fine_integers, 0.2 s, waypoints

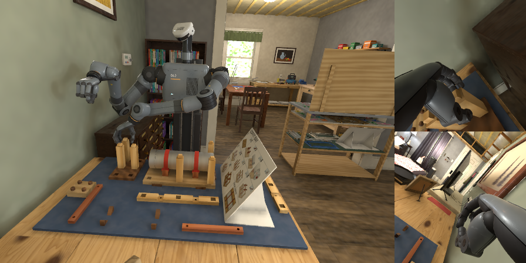R 539 -361 1125, 42 4 -91, 90 8 42, 0, tips 16 40 107, 24 51 108, 6 44 69, -13 41 61. L 338 -301 870, 0 1 -100, -3 100 1, 46, tips 17 -15 123, 26 -78 125, 6 -78 125, -15 -78 121. Base. Camera 1332 159 1322, -94 -5 -34, -7 100 5
53935,-36082,112514,18974,20787,4540,0,1634,3969,10676,2425,5053,10830,560,4351,6888,-1333,4145,6108,33757,-30140,86975,-430,31369,186,4642,1715,-1510,12328,2637,-7796,12480,560,-7809,12485,-1537,-7807,12118,0,0,0

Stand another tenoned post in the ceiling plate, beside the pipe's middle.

53924,-36070,112491,18972,20789,4545,0,1671,4115,10651,2428,4890,10741,560,4347,6894,-1342,4136,6077,33800,-30175,86628,-443,31361,147,4698,1723,-1498,12329,2669,-7878,12476,560,-7812,12481,-1520,-7812,12114,4,0,2
